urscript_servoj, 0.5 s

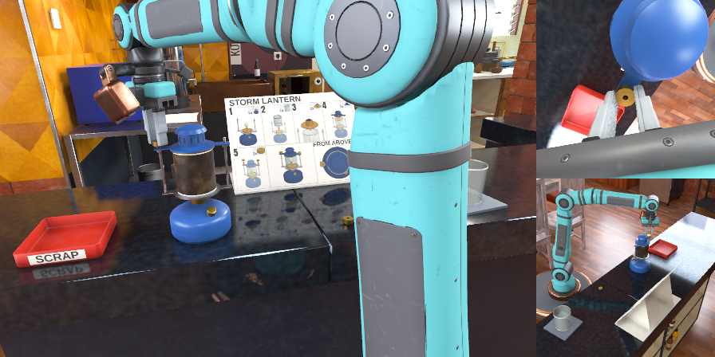R joints -9 3 89 0 88 -101, 679 102 1036, 0 0 -100, -94 -35 0, 23. Camera -83 282 1224, 80 -48 -36, -53 -85 -3
servoj([-0.1639, 0.0464, 1.5504, -0.0007, 1.5383, -1.7613])
rq_move(202)

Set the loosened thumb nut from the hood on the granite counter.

servoj([-0.1629, 0.0501, 1.5418, -0.0006, 1.5517, -2.9012])
rq_move(255)
